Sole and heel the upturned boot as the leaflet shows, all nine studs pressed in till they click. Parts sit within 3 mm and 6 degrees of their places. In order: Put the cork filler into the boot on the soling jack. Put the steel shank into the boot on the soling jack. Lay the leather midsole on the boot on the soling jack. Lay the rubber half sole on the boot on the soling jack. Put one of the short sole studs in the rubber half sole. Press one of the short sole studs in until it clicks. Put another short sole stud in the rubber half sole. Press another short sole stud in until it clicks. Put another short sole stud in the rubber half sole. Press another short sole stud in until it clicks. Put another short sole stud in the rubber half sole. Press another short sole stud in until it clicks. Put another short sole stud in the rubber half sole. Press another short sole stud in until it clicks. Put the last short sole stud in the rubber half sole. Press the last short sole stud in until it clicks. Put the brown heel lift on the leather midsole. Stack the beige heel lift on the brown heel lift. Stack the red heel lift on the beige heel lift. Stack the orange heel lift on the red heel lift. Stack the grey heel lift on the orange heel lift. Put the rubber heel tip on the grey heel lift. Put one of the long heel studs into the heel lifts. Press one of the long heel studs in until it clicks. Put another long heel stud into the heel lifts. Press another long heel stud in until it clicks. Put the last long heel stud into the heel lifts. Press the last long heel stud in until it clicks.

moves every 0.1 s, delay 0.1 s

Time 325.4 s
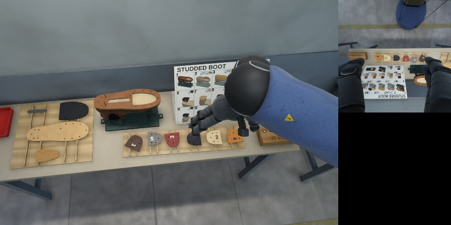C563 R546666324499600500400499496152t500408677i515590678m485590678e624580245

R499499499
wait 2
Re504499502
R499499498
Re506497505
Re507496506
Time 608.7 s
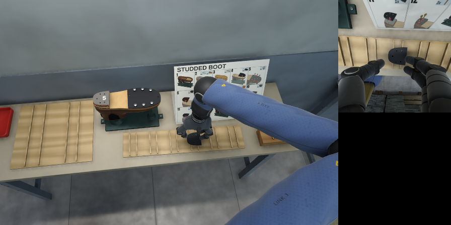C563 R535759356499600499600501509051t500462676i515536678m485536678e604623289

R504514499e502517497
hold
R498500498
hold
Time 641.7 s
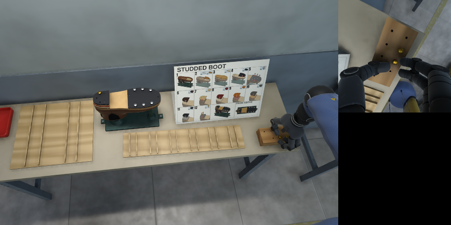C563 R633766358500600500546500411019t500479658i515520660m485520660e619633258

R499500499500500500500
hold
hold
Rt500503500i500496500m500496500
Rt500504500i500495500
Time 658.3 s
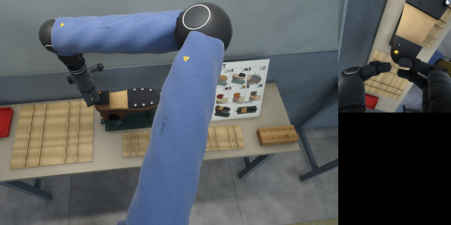C563 R426720382501600500545500411013t500481658i515516655m485517660e520596347

Ri500502508
R499507500t500498500i500505508m500503500
R499503499i500506509
R503498499i500507510
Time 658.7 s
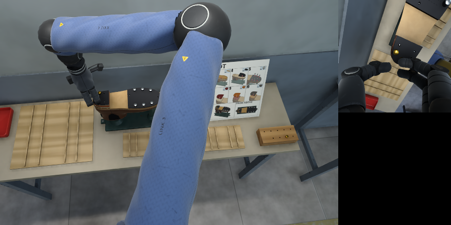C563 R426720382501600500545499411014t500481658i515517656m485517660e520596347

R516494497i500507509
R532491495i500508508e534495488
R546493492i500507505e544495483
R553495491i500500498e548499481
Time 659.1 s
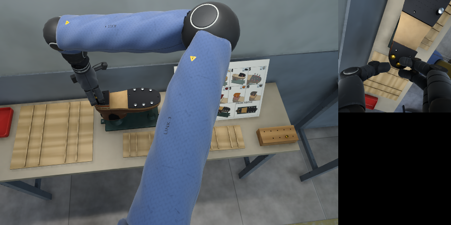C563 R432718382501600500546499411020t500479658i515522664m485520660e527594344

R556498491i500497495e550503479
R555498492i500496495e549502477
R554500492e546504476
R555500492e546505474
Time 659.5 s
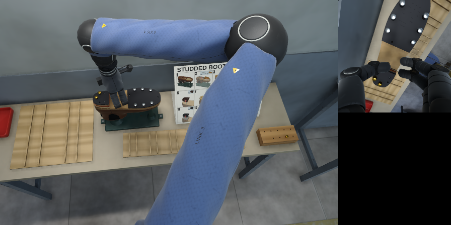C563 R456717379500600500546501411019t500479658i515521661m485520660e548593335

R555501492e545507473
R556502492e543508472
R556504492e541509471
R555505492e539510470
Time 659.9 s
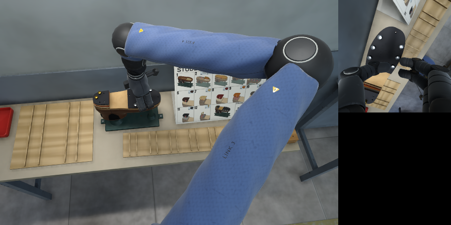C563 R479718376500600500546500411019t500479658i515520661m485520660e568595323

R555507492e537512470
R555508492e536513469
R555509492e533513469
R554510493
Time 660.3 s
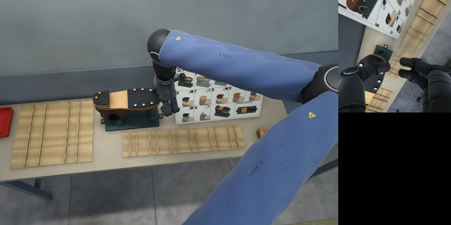C563 R503721374499600500546500411019t500479658i515520661m485520660e584600310

R554511493
R554512492
R553513491e525515469
R553513492e523513469
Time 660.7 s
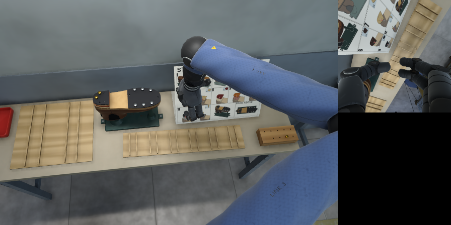C563 R527726371499600500546500411019t500479658i515520661m485520660e598606295

R553512493
R553512492
R554513492
R554513492
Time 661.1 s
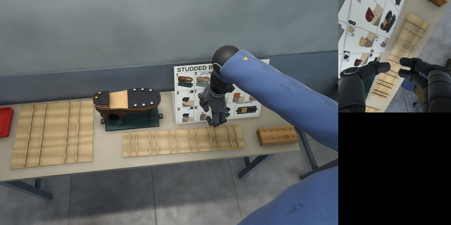C563 R550732369499600500546500411019t500479658i515520661m485520660e607613282

R554513492
R554512492
R554512492
R554512492
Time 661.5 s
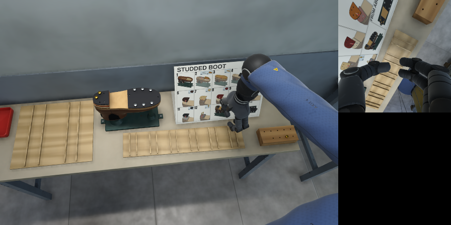C563 R573739366499600500546500411019t500479658i515520661m485520660e614621270

R554512492e508518482
R554513492
R554513492
R553512493
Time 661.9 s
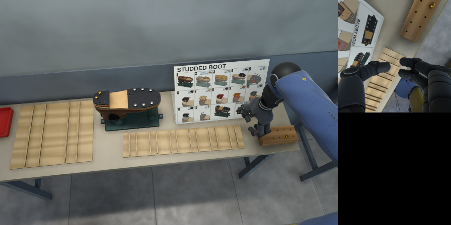C563 R597745363499600500546500411019t500479658i515520661m485520660e618627261

R554511492
R553511492
R553512493
R551513493
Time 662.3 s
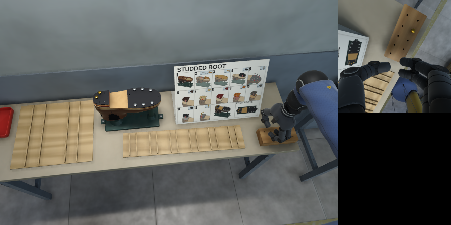C563 R620751361499600500546500411019t500479658i515520661m485520660e620631256

R544516494e497500509
R535519495
R519516497501500498500
R506512498
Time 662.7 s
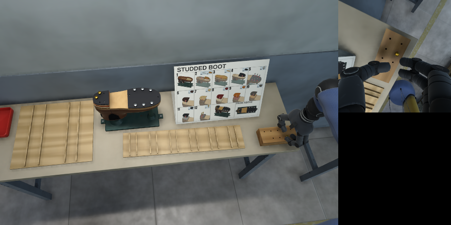C563 R639758359499600500546501411019t500479658i515520661m485520660e619631258

R499505499
hold
hold
R499498499
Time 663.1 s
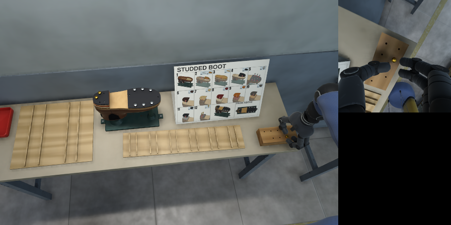C563 R641762358500600500546500411019t500479658i515520661m485520660e619632259

hold
hold
R499503500
R498507500499500500500
R498510500
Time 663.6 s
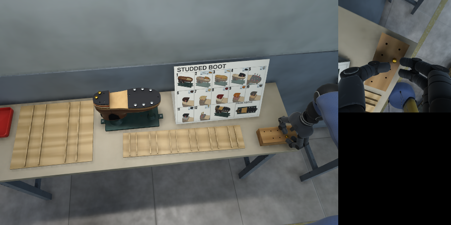C563 R641764359500600500546500411019t500479658i515520661m485520660e618632261

R499508500
R499505499
Re498507502
Re499507502
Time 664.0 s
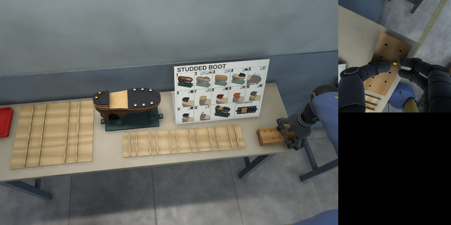C563 R641767359500600499546500411019t500479658i515520660m485520660e618633262

Rt500499501
Rt500503500i500496500m500496500e499505503
Rt500504500i500495500e499505503
Rm500495500e499505503
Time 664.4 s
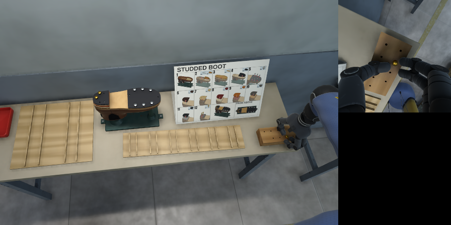C563 R641767359500600500546500411016t500480658i515518660m485519660e618633262

Rt500503500i500495500m500495500e499505503
Rt500503501i500496501e499505503
Ri500496501m500496501e499505503
Rt500503500i500501500m500496500e498505503
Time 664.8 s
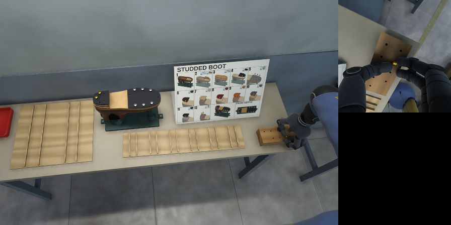C563 R641767359500600500546500411007t500484658i515513660m485513660e618633262

Rt500501500i500501500m500495500e498505503
Rt500499500m500495500e498505503
Rt500501500i500497500m500501500e499505503
Rt500502499i500496499m500501500e499505503
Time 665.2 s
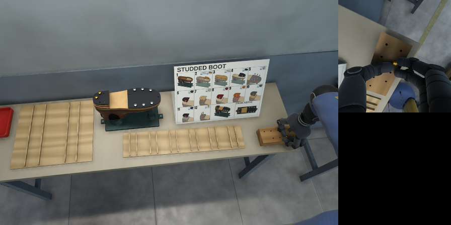C563 R641767359500600500546500411004t500485658i515514660m485508660e618633262

Re499505503
Rt500503499i500496499m500499499e498505503
R499496498
R499493498
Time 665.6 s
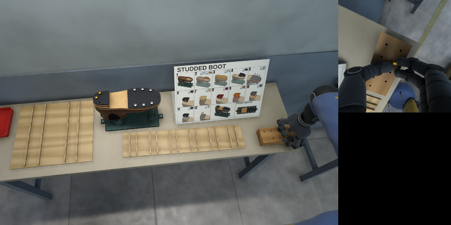C563 R641767359500600500546500411004t500485658i515513660m485509659e618633262

R499487499
R499481499
R499477499
R499478499
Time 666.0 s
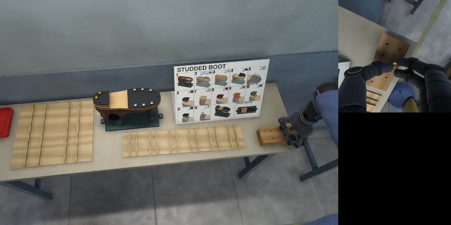C563 R641762359500600500546500411003t500486659i515513661m485509659e618632260

R499482499
R499487499
R499493499e499506502
Re499507503
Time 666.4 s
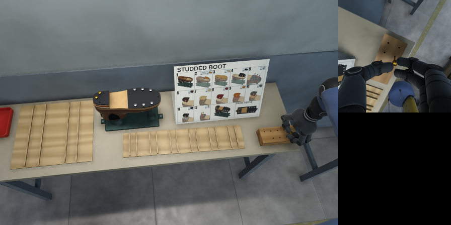C563 R641756359500600500546500411003t500486659i515513661m485509659e619632258

Re499507503
hold
R498497498
R493496499
R487494500500498500500
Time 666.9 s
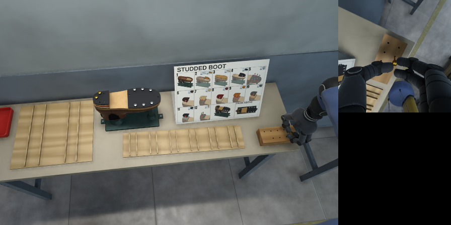C563 R641755359500600500546500411003t500486659i515513661m485509659e619632258

R475491501500497500500
R464488502500496500500
R453485503500494500500
R447482503500493501500
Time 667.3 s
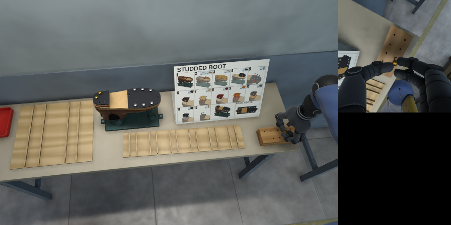C563 R631753360500600500549500413003t500486659i515513661m485509659e620632256

R444482503500493501500
R444482503500494501500
R444483503500494501500e495492512
R444483503499493501500
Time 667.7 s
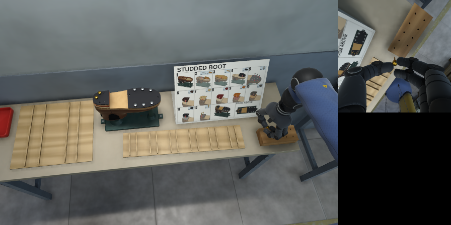C563 R609746361501600500557500418003t500486659i515513661m485509659e620631256

R444482504499493501500
R445482504500493501500
R444482504500493501500
R444482503499494501500i500495498m500499500e491488523
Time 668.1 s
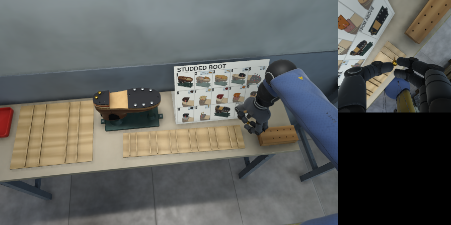C563 R586739363500600500565500424003t500486659i515513661m485509659e618628262

R444482503499494501500e489486526
R444481504500493501500e488487526
R444482504500493501500
R444482504500493501500
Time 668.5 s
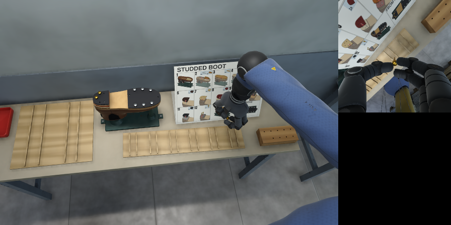C563 R563732364500600500572500431003t500486659i515513661m485508659e613622272

R444482504500493501500
R444482503499493500500e482485532
R445482503499494500500e480482532
R444482503500494501500e477479532
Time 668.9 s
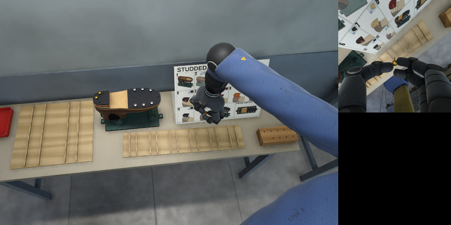C563 R539725366501600500579500439003t500486659i515513661m485508659e606616285

R444482503500493501500e475474531
R445481503500493501500e473476531
R445482503500493501500e472483531
R445482503500493501500e470485531
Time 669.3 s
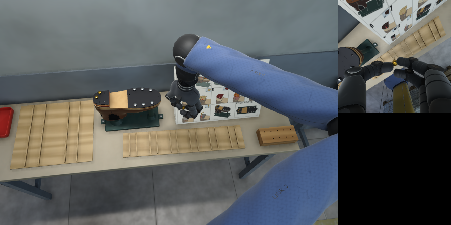C563 R516718367501600500584499446003t500486659i515513661m485508659e595605299

R444482503500493501500e466475530
R444482504500494501500e462470529
R444482504500493501500e460476529
R445484503500493500500e463485528
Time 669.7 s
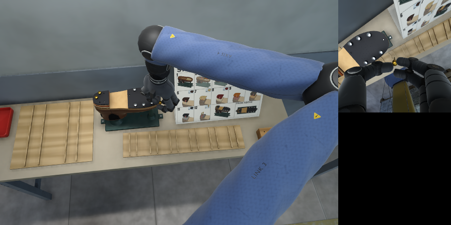C563 R493711369500600500589500455003t500486659i515513661m485508659e580595312

R444485503500493501500e462488527
R444486503500494501500e460489526
R444488503500494501500e459491525
R444490503500493500500
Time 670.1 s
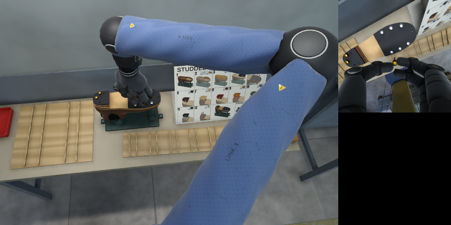C563 R470706371500600500593500464003t500486659i515513661m485508659e562587324

R443494503500493500500
R443498503500493501500
R450505502500494501500e461502520
R460510502500496501500
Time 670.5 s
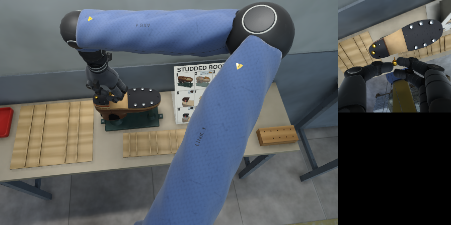C563 R446704372501600499596499474003t500486659i515513661m485508659e542585335

R477513500501498501500
R491512499501499501500
R499507498
hold
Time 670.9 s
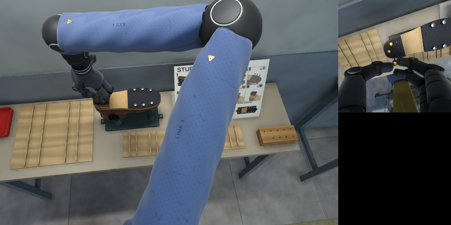C563 R435709373500600500597500478003t500486659i515513661m485508659e532587340

hold
hold
R499502500
R499506500
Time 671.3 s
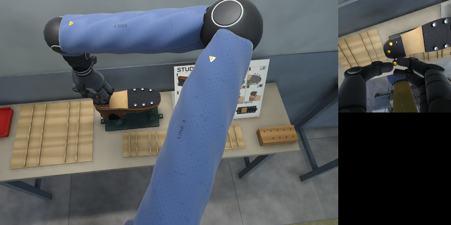C563 R435709373500600500597500478003t500486659i515513661m485508659e533587340

R499508500
R499506499
hold
hold
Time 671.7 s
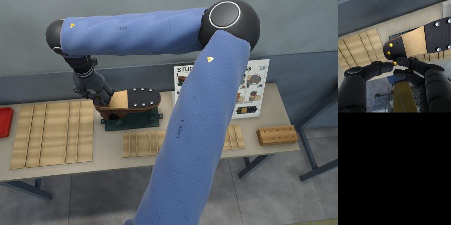C563 R435713373500600500597500478003t500486659i515513661m485508659e532589341

hold
R499499499
hold
R500499499
R500499499
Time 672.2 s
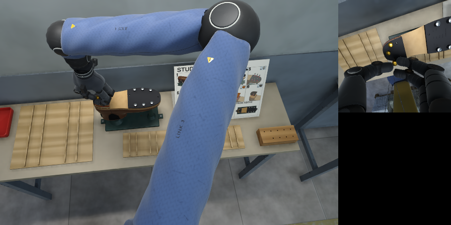C563 R435713373500600500597500478003t500486659i515513661m485508659e532590341

hold
hold
R499503499
R499507498
R499512498
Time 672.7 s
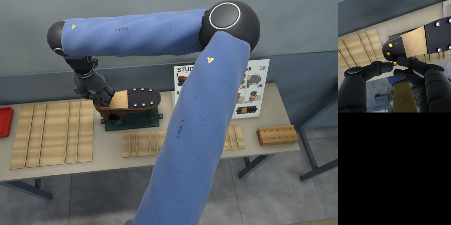C563 R435714373500600500597500478003t500486659i515513661m485508659e532590341

R498514498i500495497
R498513499
R499509499
hold
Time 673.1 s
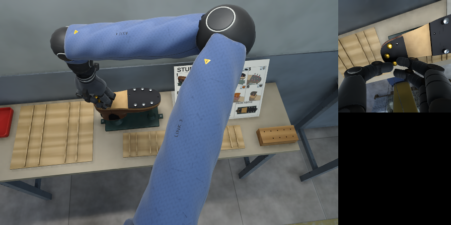C563 R435720373500600500597500478003t500485659i515513661m485508659e532594342

R499501498
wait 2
Rt500502499i500496498
R499499499t500501500i500499499
R499498499t500499500i500501500m500501500
Rt500497500i500502500m500503500
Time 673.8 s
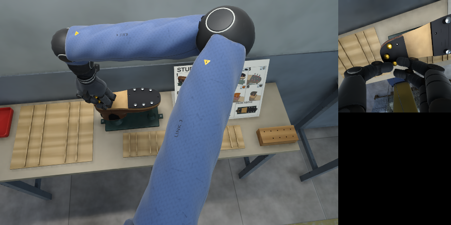C563 R435721373500600500597500478003t500485659i515513660m485508659e532595343

Rt500496500i500504500m500504500
Rt500495500i500505500m500505500
Rt500498500i500503500m500507501
hold
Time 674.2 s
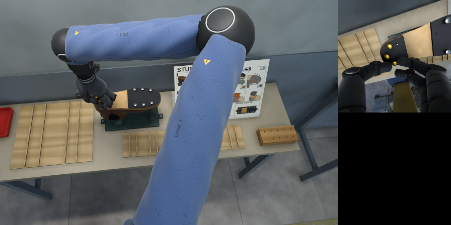C563 R435721373500600500597500478010t500482659i515517660m485511659e532595343

hold
hold
hold
R499496499
R499492498e498495499
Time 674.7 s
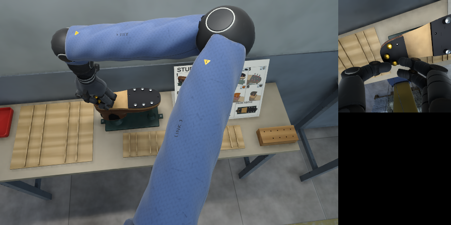C563 R435721373500600500597500478014t500481659i515518661m485517660e532594343

R497490498
R494491498
R490495498
R488498497
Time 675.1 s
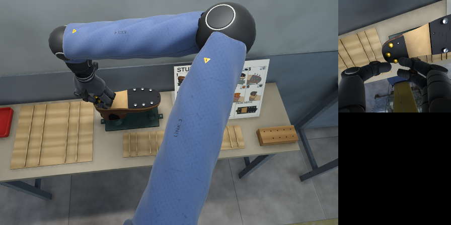C563 R434718373500600500597500478014t500481659i515518661m485517660e531592342

R490501497
R494503498
R497506499
R499508499
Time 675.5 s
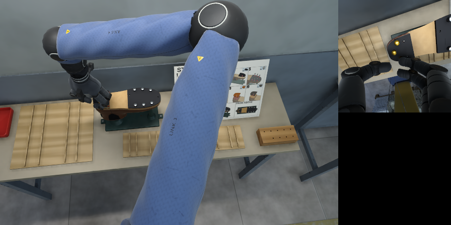C563 R430718372500600500597500478014t500481659i515518661m485517660e528592343

R499510499i500500501m500501500
R498513499
hold
R497510499i500501506
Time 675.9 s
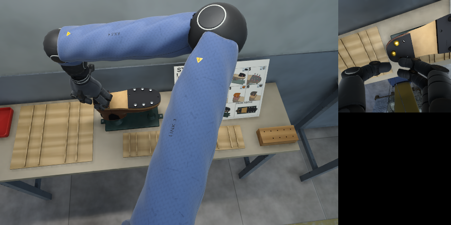C563 R431720372500600501597500477014t500481659i515517656m485517660e527594344

Ri500500507
hold
Rt500495500i500507509m500505500
R497505499t500486502i500518510m500514500
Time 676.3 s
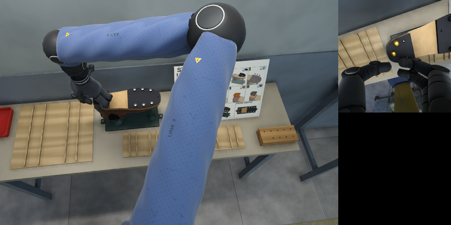C563 R431720372501600501597499477014t500481659i515517655m485518660e527594344

R497500499t500482504i500531517m500521508
R499490498t500483507i500532516m500517508
R501478497i500533515m500511508
R503467494t500495504i500534510m500505503e507483491
